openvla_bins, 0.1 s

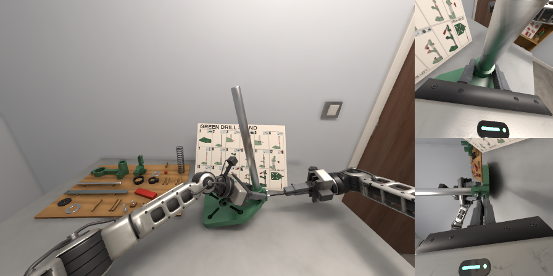R 282 186 483, -96 23 15, 28 81 52, 4. L 176 190 485, 89 28 35, 28 26 -92, 38. Base. Head -5 21. Camera 446, 0 -93 -36

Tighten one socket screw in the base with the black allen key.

128 129 128 98 136 133 1 128 128 128 128 128 128 2 128 128 128 128 128
